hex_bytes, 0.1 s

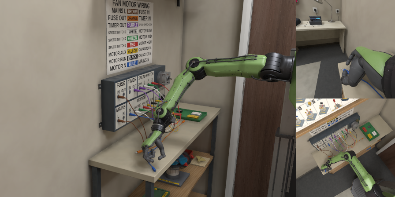R 49 608 1218, 28 88 -38, -86 6 -50, 11, tips 17 28 106, 18 65 108, 6 43 74, -10 40 66. Base. Camera 647, 1 25 97, 100 -2 0

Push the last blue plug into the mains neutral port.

7C47FE80A7D2849881E36800800800800800800800800800800800800800800800
